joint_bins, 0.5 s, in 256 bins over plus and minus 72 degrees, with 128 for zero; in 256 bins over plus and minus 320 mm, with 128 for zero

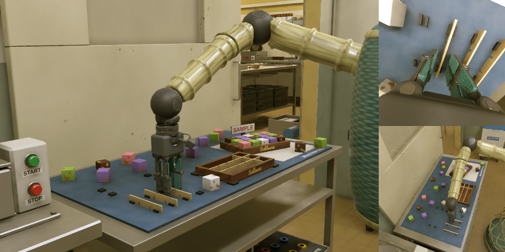R joints 111 3 63 97 -70 -63 -87, 640 212 38, 0 0 -100, 15 99 0, 30. Torso joints 578. Camera -27 1115 427, 54 -82 -19, -84 -55 -2

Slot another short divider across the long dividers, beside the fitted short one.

127 128 128 128 127 128 128 0 128
